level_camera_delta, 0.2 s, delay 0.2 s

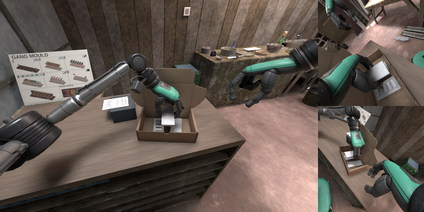R 252 215 294, -21 97 -15, -60 -1 80, 30, tips 15 24 124, 24 69 125, 6 69 125, -10 40 66, -21 39 60. L 32 317 341, 0 100 0, -100 0 5, 44, tips 15 -17 125, 23 -76 126, 7 -76 125, -10 -43 56, -22 -42 51. Base. Head 6 32. Camera 423, -1 63 78, 100 1 0

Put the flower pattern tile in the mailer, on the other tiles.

R500500500500500500501t500501500i500500500r500500500l500500500 L499545502500501498485t501489499i499506499m499505499r500500500l501500500 B500500500 E500500
